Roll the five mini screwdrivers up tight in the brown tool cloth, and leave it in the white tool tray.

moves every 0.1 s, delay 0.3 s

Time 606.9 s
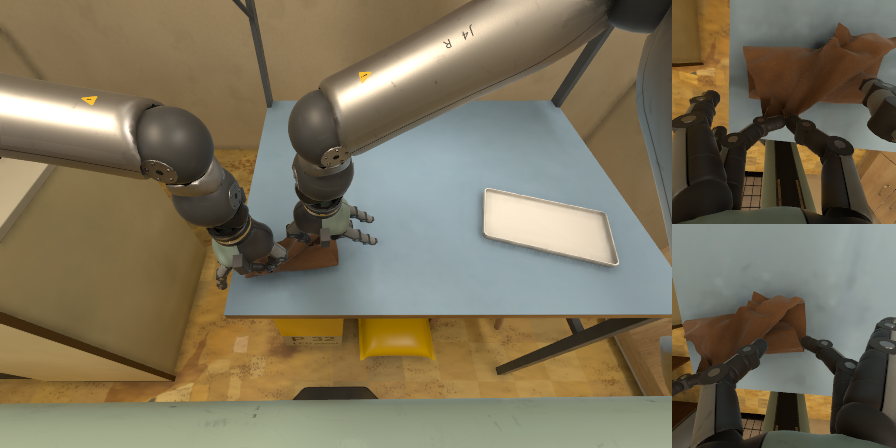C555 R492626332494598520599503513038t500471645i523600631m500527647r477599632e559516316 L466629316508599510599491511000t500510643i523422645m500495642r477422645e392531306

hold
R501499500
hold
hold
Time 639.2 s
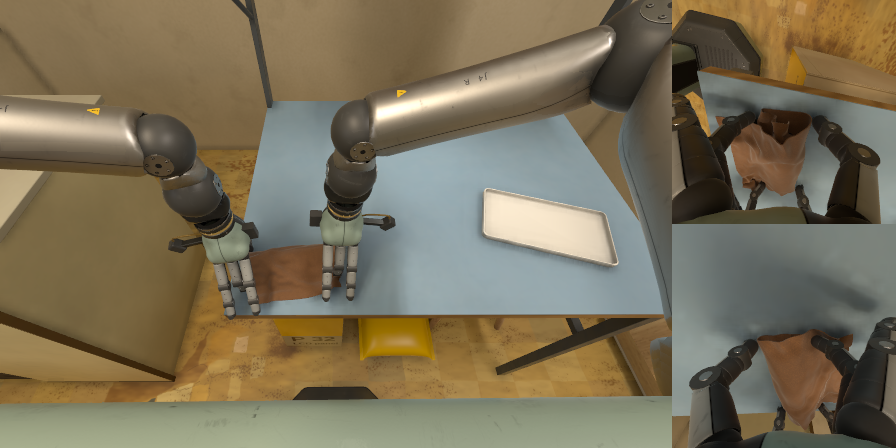C555 R499640330490599499503500400062t500460645i523601631m500540647r477603629e573536321 L454640322508600500489501599067t500543645i523399630m500458647r477398629e385537302

R501502498t500507500m500493500 Lt500493500m500507500
R501501498t500510500m500489500 Lt500490500m500510500
Rt500512500m500488500 L501502499t500488500m500512500
Rt500512500m500489500 Lt500488500m500512500
R501502498t500512497i500501499m500485496r500498502 L500501498499500500500t500495499i500499499m500508499
Rt500523493i500499501m500470488r500494505 Lt500483496i500501501m500524493r500504504
Rt500530489i500495504m500461481 Lt500473491i500505504m500536484r500506505
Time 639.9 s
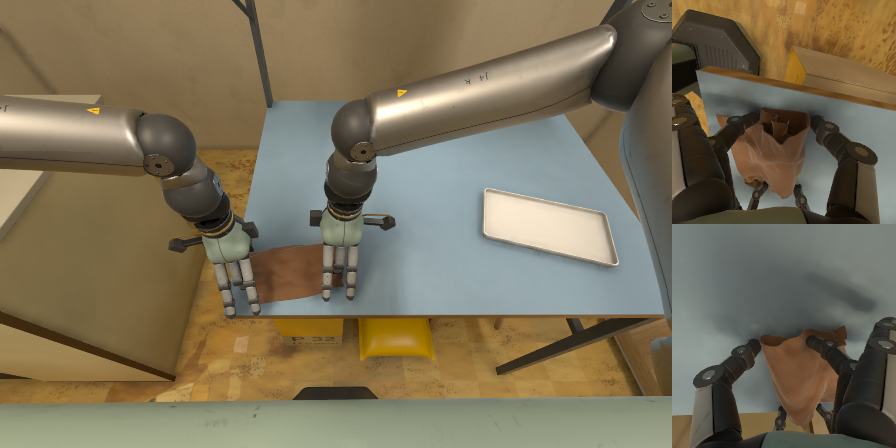C555 R499640330490599499503500400049t500465645i523600632m500532647r477603629e573536321 L454640322509600501489500599056t500539645i523399630m500465647r477398629e385537302

Rt500523492i500494505m500473488r500494505 Lt500470490i500507506m500537483
Rt500511497i500493505m500492499r500494505 L501501499t500478493i500507506m500522491r500506505
R500500499t500505500i500494505m500499503r500494505 Lt500491499i500506505m500503503r500506505
R500501499t500502501m500503504r500493505 L501501499t500497501i500506504m500497505r500507505
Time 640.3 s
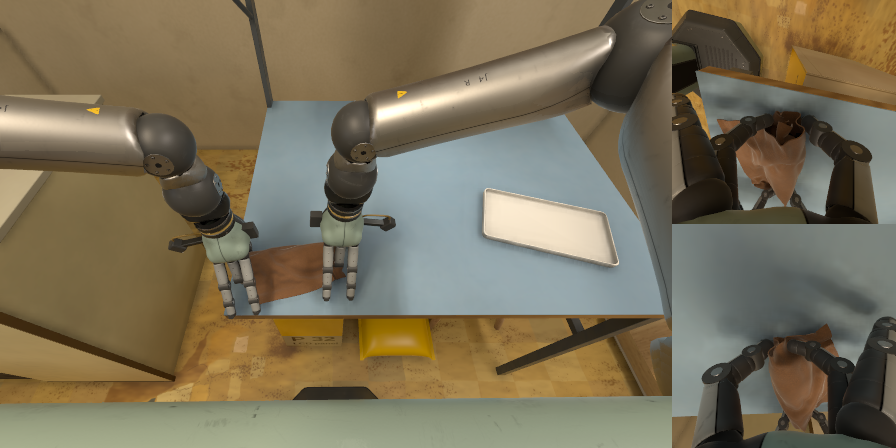C555 R500640330490599499504499400003t500484641i523598633m500504638r477598633e573536320 L454640322509600500489501599020t500525643i523400632m500487641r477400632e385537302

Rt500501501i500496503m500504504r500493504 Lt500499502i500505503m500495506r500507505
R500502498t500500501i500498501m500505503r500496503 Lm500495504
Rt500499502i500502498m500505503r500497502 Lt500502503i500504502m500495504r500503502
Ri500505496r500499500 Lm500495503r500500499
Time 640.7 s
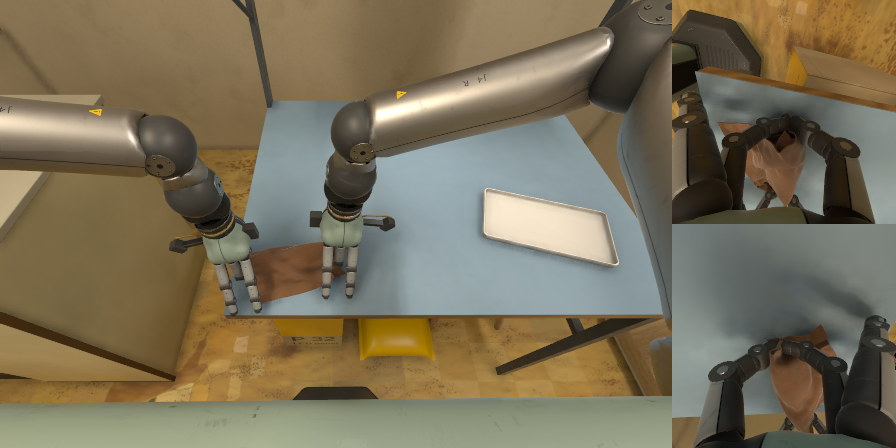C555 R499640330490599499504499400000t500486642i523591639m500504641r477592638e573536321 L454641322509600500489501599000t500512640i523409638m500499639r477407637e385537302

Rt500498502i500508494m500504502r500504497 Lt500503502i500501500m500495503r500497498
Ri500510493 Li500497498
Ri500510493 L500500500t500503502i500495497r500498498
Ri500509494r500504497 Lt500505502i500494496m500493503r500499499
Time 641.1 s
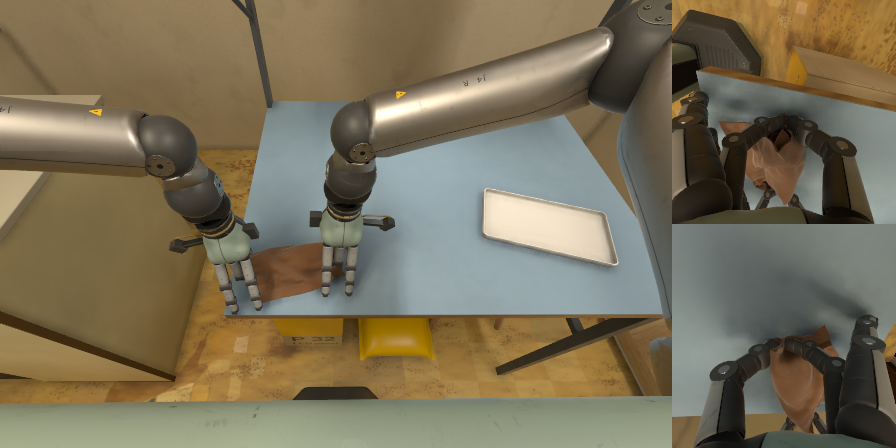C555 R499640330490599499503500400005t500487643i523586642m500509644r477587641e573536321 L454641322509600500489501599000t500511642i523414641m500495643r477412641e385537303

Ri500506495m500503502r500504497 L500500499t500512502i500491494m500485503r500494495
Rt500497502r500504497 Lt500518502i500488491m500478503r500489491
Ri500503497r500504497 L500499499t500518502i500490492m500478503r500489492
Ri500504497r500504497 L500498499t500517501m500479502
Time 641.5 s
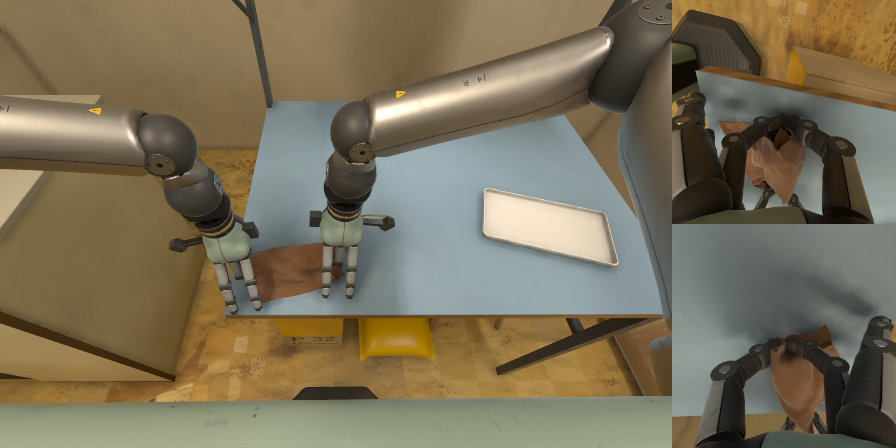C555 R499640330490599499503500400006t500487643i523596635m500510645r477592637e573536321 L454641322509600500489501599000t500512643i523410639m500494643r477410639e385537302

Lm500483502
Ri500505496r500503498 L500497498t500504500m500486501
L499494499m500493501
Rr500501499 L499492500501500500500t500498500m500502500
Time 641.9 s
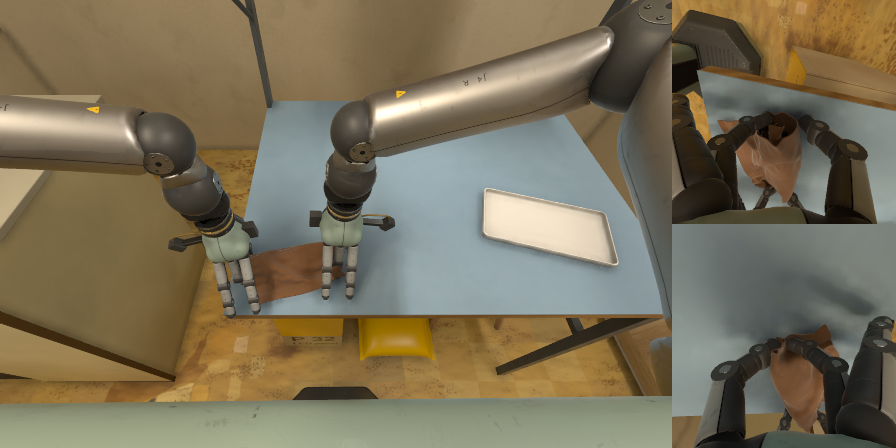C555 R499640330490599499503500400005t500487643i523596635m500510645r477596634e573536321 L454640322509600500489501599031t500527645i523399631m500478645r477399631e385537302

Rr500501499 L499492499m500506500
Ri500501499 L498492499501500500500
L498492500m500504500
L498493500
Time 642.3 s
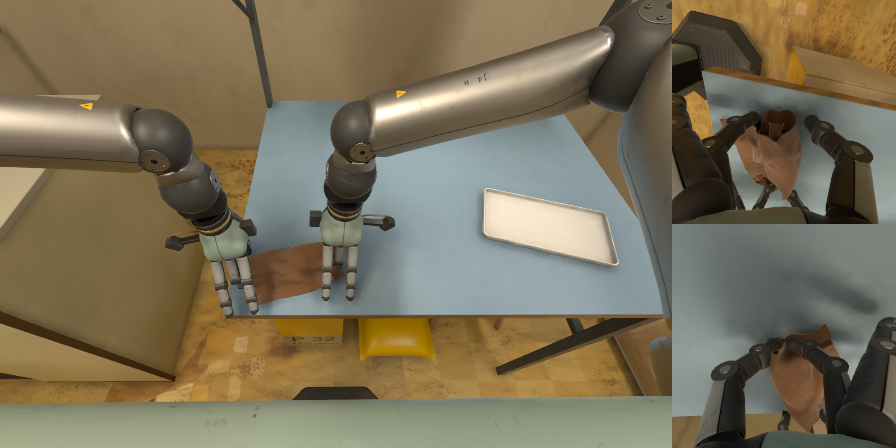C555 R499640330490599499503500400005t500487643i523600631m500510645r477600632e573536321 L454638322509600500489501599052t500533645i523398629m500464647r477397629e384536301

L498493500
L499494499501500500500
hold
hold
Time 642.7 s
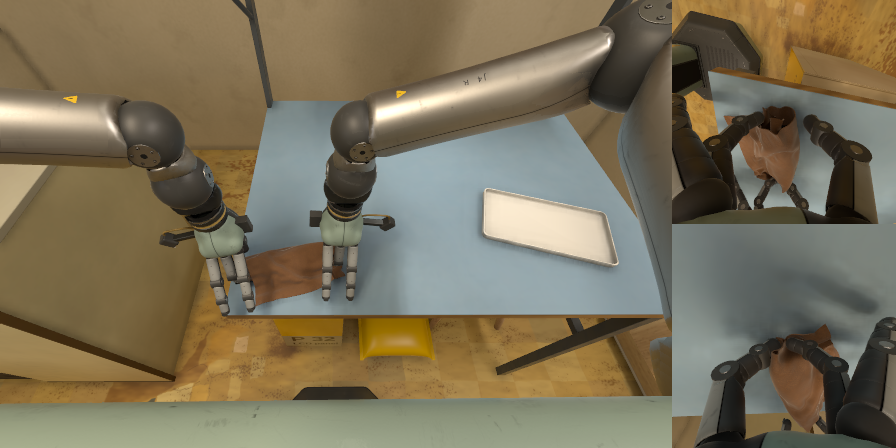C555 R499640330490599499503500400005t500487643i523600632m500510645r477601631e573536321 L453635322509600501489500599045t500532645i523398629m500469647r477397629e383534300

hold
L502496498500499502500t500497500m500503500
L503491497500499503500t500494500m500507500
L504489497500500504500t500490500m500510500
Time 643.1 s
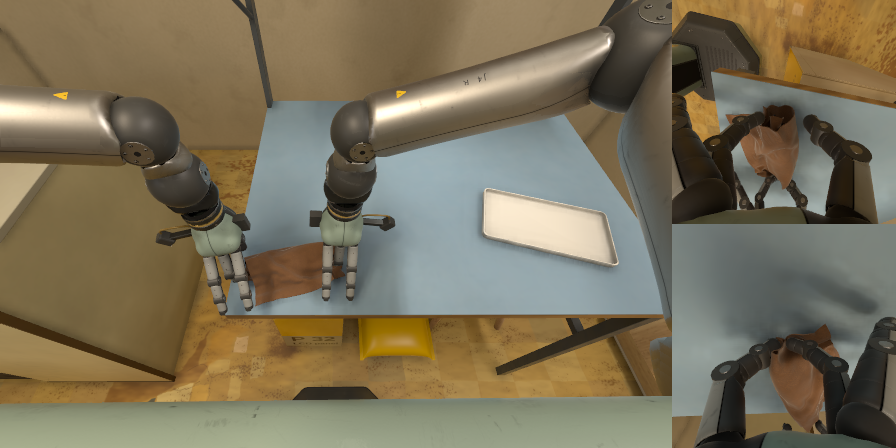C555 R499640330490599499503500400006t500487643i523600632m500510645r477601631e573536321 L452634322509600502489499599045t500532645i523398629m500470647r477397629e382534299

L505490497500500504500t500497499m500504499
L505492497t500488497i500503503m500517495r500504503
L505495497t500498500i500499500m500502500r500501500
L505498498t500496501m500502501r500499499
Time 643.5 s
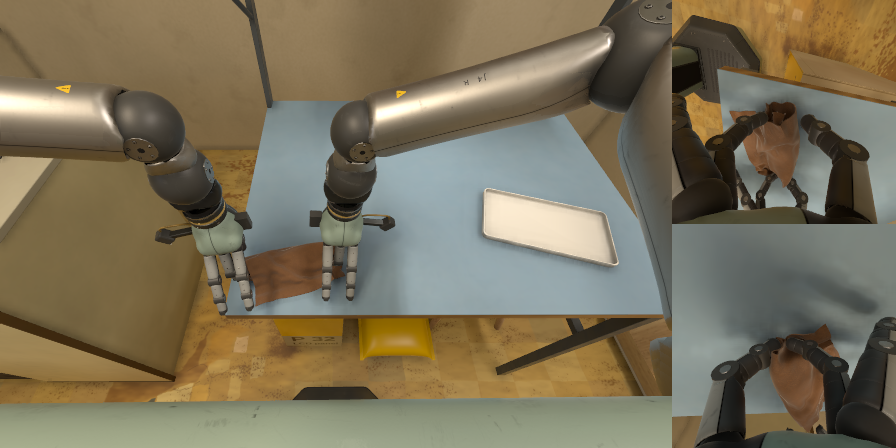C555 R499640330490599499503500400006t500487643i523600632m500510645r477601631e573536321 L453631321505600502488499599035t500528645i523398629m500475647r477397629e385531301

L506500498t500497500i500500499m500504500r500498499
L505503499t500487496i500503503m500520492r500502502
L503505499t500499500i500499499m500501500r500500501
L502506499i500496496m500494502
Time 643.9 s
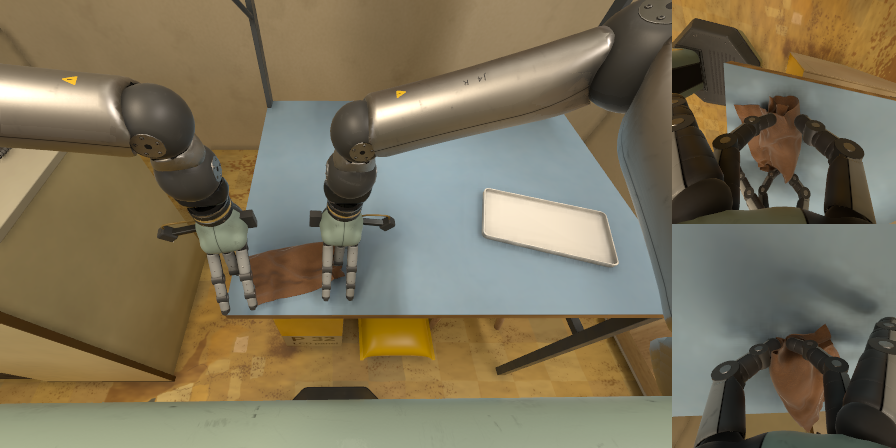C555 R499640330490599499503500400005t500487643i523600632m500510645r477601631e573536321 L455629321503600502488498599022t500522644i523398629m500482646r477399630e387529302

L501507499i500497497r500498498
L501507499m500493502
L500508499
L500508500e504502503
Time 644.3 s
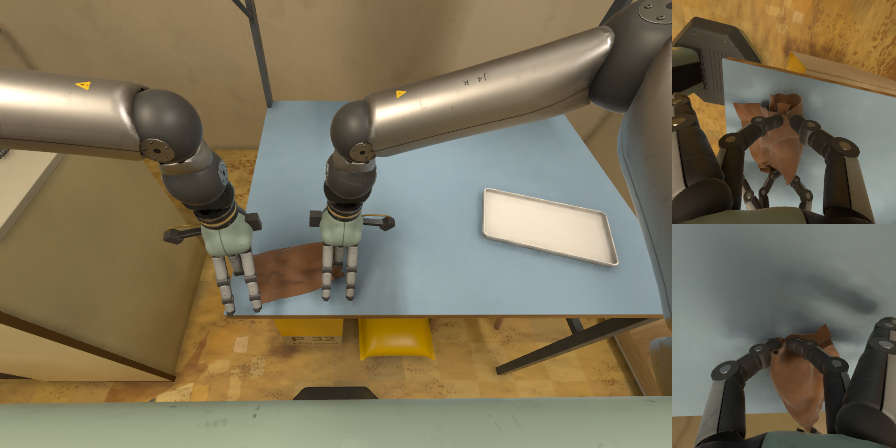C555 R499640330490599499503500400005t500487643i523600632m500510645r477601631e573536321 L457631320503600502488499599011t500517644i523399631m500488645r477399630e389531304

L500507500
L501503500
hold
hold
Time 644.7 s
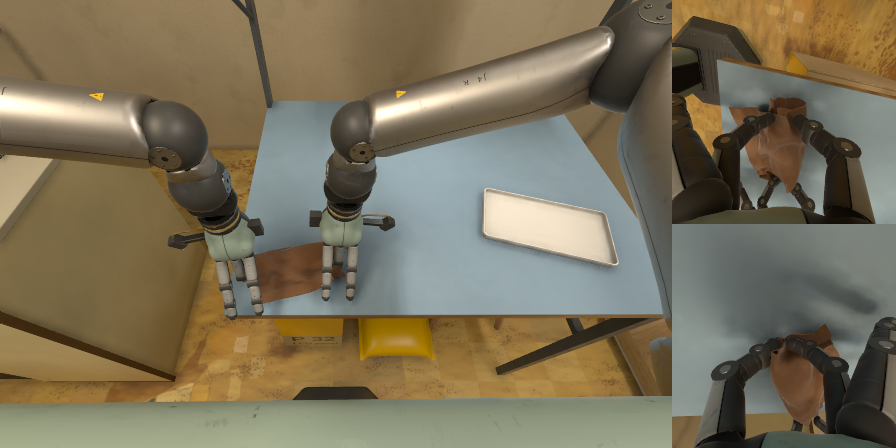C555 R499640330490599499503500400006t500487643i523600632m500510645r477601631e573536321 L457635320503600502488499599020t500520645i523398629m500482646r477398629e390532305

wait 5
L500502499
L501505498499501500500
L501506498
L501505499499500500500
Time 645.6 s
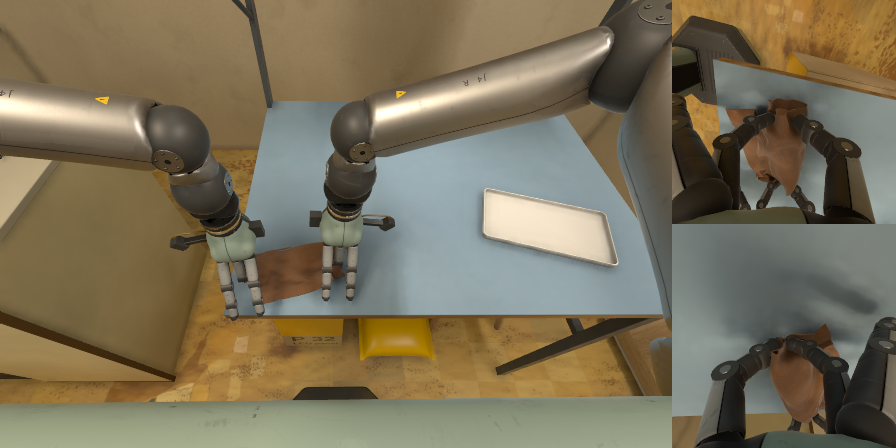C555 R499640330490599499503500400006t500487643i523600632m500510645r477601631e573536321 L457636321503600502488498599020t500520645i523398629m500482646r477398629e390533305

L501504499
L501503499
hold
L500500500
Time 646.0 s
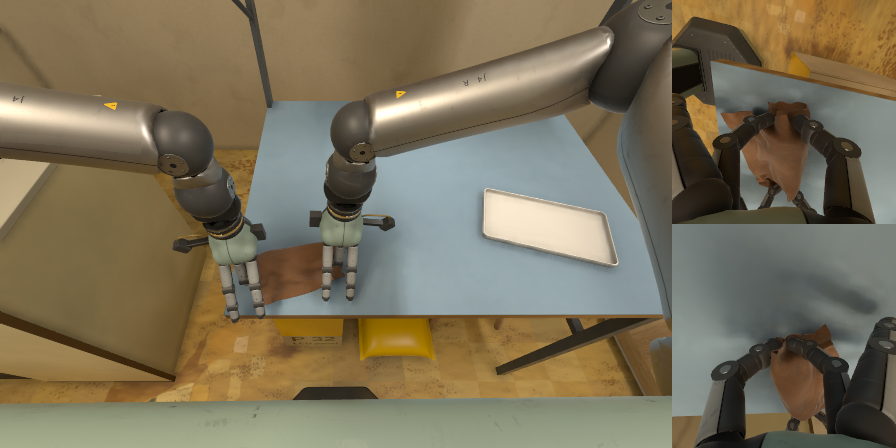C555 R499640330490599499503500400005t500487643i523600632m500510645r477601631e573536321 L457638320503600500488500599020t500520645i523398629m500482646r477398629e390534306

hold
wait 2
L501501499
L501502499
L500502499
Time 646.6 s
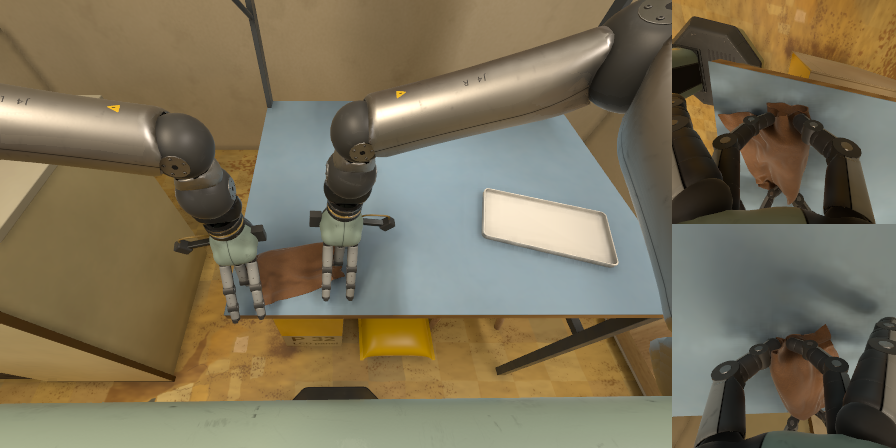C555 R499640330490599499503500400005t500487643i523600632m500510645r477601631e573536321 L457639320503600500488500599020t500520645i523398629m500482646r477398629e390535306

L500502499
L500502499
hold
hold
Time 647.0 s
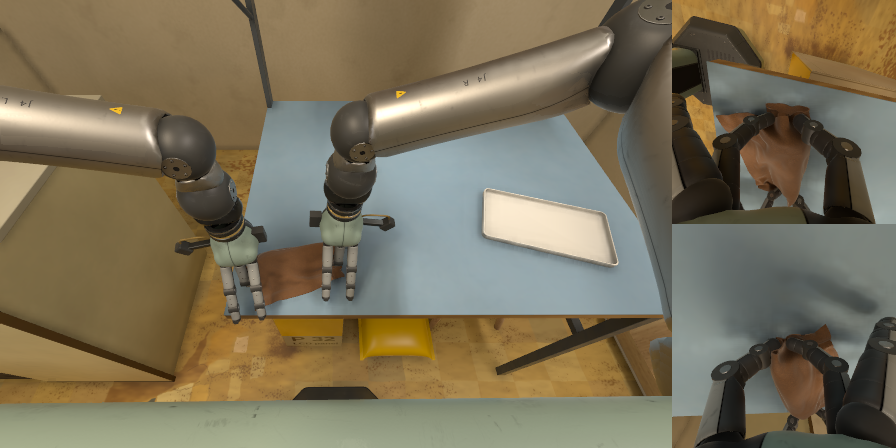C555 R499640330490599499503500400006t500487643i523600632m500510645r477601631e573536321 L457640320503600500488500599020t500520645i523398629m500482646r477398629e390535306

Lm500499501
L500502499503500501500t500501501
L500502498507500501500
L500502498506500501500m500499501
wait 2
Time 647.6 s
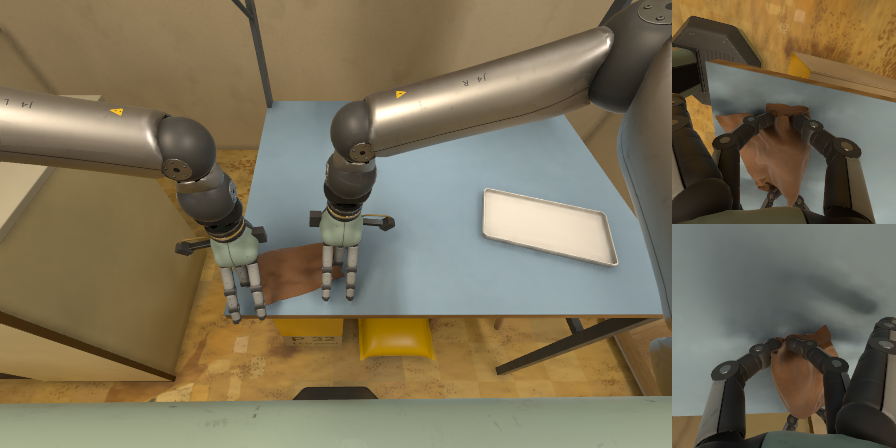C555 R499640330490599499503500400006t500487643i523600632m500510645r477601631e573536321 L457640320503600502488498599020t500520645i523398629m500482646r477398629e390536306

Lm500498502
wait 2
Lt500495500m500501501
L500502500t500494500m500504501
Lt500494499
Lt500493499m500504500
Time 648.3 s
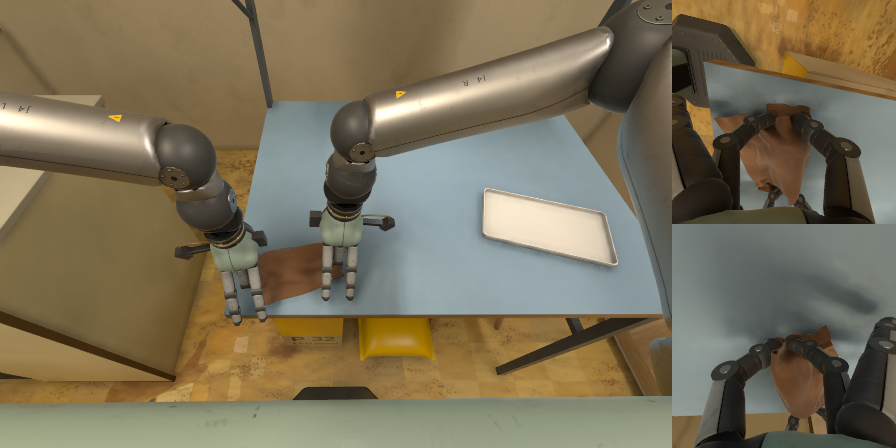C555 R499640330490599499503500400006t500487643i523600632m500510645r477601631e572536321 L457640320502600507488494599021t500521645i523398629m500482646r477398629e391535307

Lt500494499m500505500
L500501500t500495500
Lt500495500
Lt500495500m500504500
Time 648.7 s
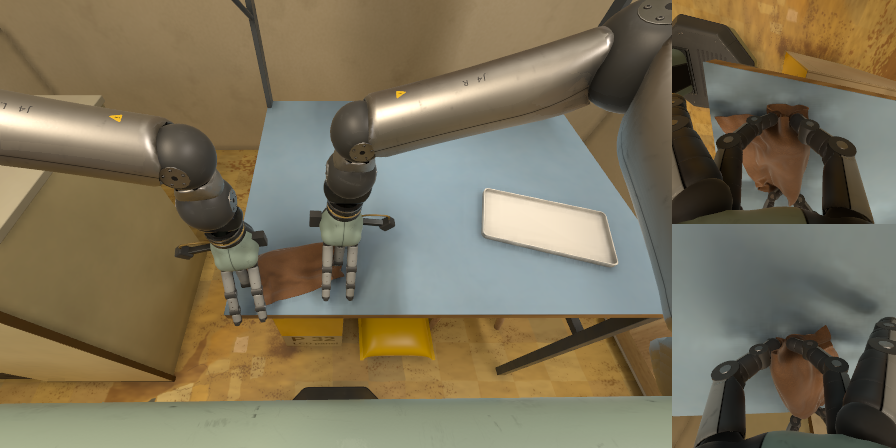C555 R499640330490599499503500400006t500487643i523600632m500510645r477601631e572536321 L457640320502600507488494599012t500515645i523398629m500486646r477398629e391536307

L500502499t500495500m500504500
Lt500494500m500505500
Lm500499500
L500502500t500490495i500502501m500513494r500502502
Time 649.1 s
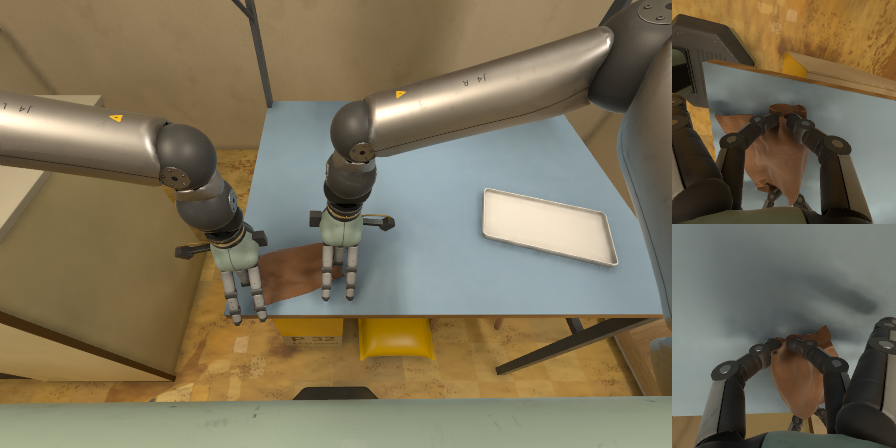C555 R499640330490599499503500400006t500487643i523600632m500510645r477601631e573536321 L457640320502600507488493599004t500510645i523398629m500489646r477398629e391536307

Lt500480489i500505505m500528485r500504504
Lt500473483i500506505m500540474r500506505
Li500506505r500506505
Li500506505r500506505
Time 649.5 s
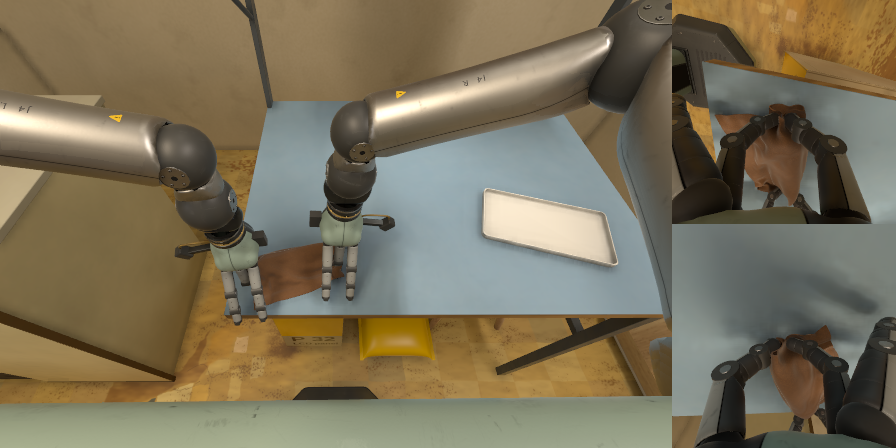C555 R499640330490599499503500400006t500487643i523600632m500510645r477601631e573536321 L457640320502600507488493599002t500508646i523398630m500488647r477398629e391536307

Li500507505r500506505
Li500507505r500507505
Li500507504
Rt500503500m500495499r500499500 Li500507504
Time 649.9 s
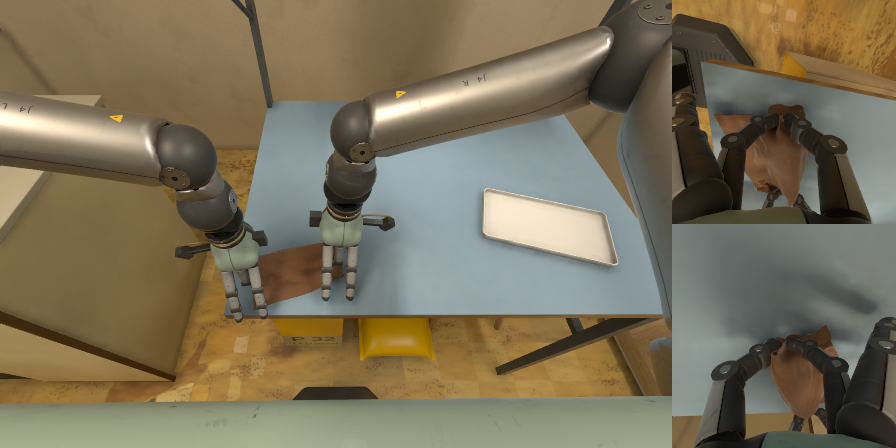C555 R499640330490599499503500400006t500487643i523600632m500510645r477601631e573536321 L457640320502600507488493599000t500507645i523405635m500489646r477404635e391536307

R501502498t500511496i500499500m500483492r500496503 Li500507504r500504502
Rt500520490i500497503m500471482r500494505 Li500507504r500505503
Rt500523488i500494505m500469479r500494505 L500501498r500505503
R500502498i500494504r500494505 Li500504502r500505503
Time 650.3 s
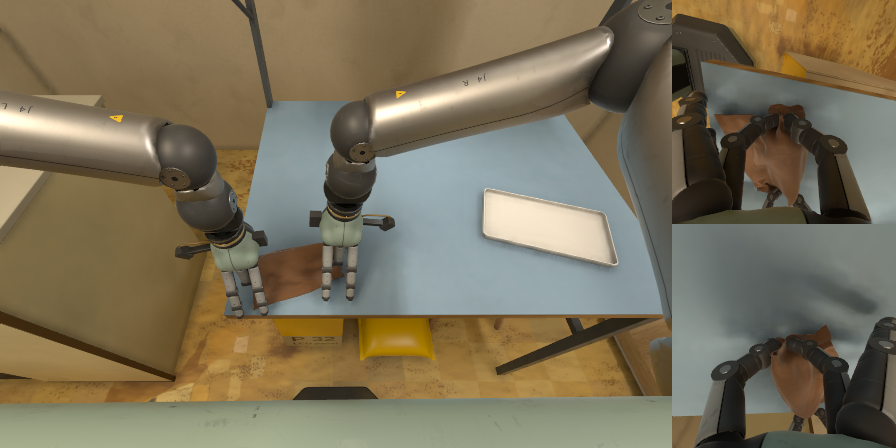C555 R499640330490599499503500400005t500487643i523600632m500510645r477600631e573536321 L457640320502600507488493599000t500507645i523413640m500489646r477411640e391536307

Ri500494504r500493505
Rr500493504 Lr500502501
Ri500494504r500493504
Ri500493504r500494504 Li500502501
